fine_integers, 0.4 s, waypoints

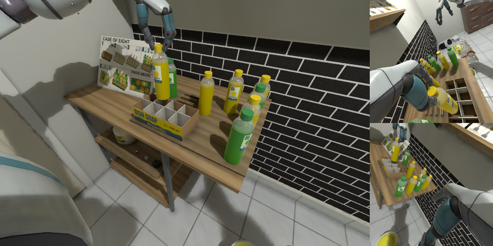R 576 -158 343, 0 0 -100, 77 64 0, 119, tips 21 -14 152, 30 130 154, 6 130 155. L 616 491 320, 2 0 -100, -50 87 0, 18, tips 21 -38 153, 30 -82 154, 6 -72 154. Base. Camera 244 55 451, 58 49 -65, 65 -76 0
57629,-15820,34277,-13280,-28461,8,11900,2130,-1360,15190,2991,12961,15359,577,13028,15451,61609,49128,32027,-8057,30200,13,1836,2111,-3814,15278,3001,-8225,15445,553,-7154,15358,0,0,0

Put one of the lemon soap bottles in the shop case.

57621,-15833,34272,-13279,-28462,14,11900,2124,-1353,15192,2996,12954,15362,572,13022,15453,61328,49853,30606,-7359,30526,81,386,2334,-5921,14632,2932,-6628,14942,629,-6681,15149,19,1,2
